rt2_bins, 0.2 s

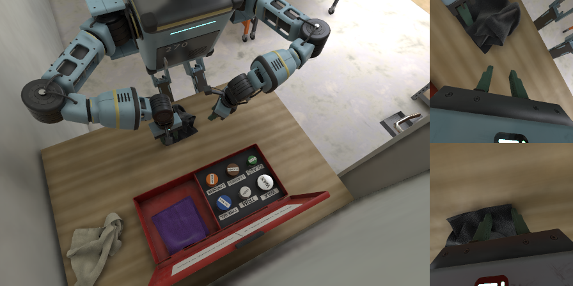R 374 -210 834, 2 0 -100, 4 -100 0, 42. L 381 -20 908, -30 -29 -91, -71 71 1, 36. Base. Camera 838 -279 1690, -38 24 -89, 44 90 5

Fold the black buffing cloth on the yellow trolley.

0 127 128 128 128 128 128 171 128 128 128 128 128 128 172 128 128 128
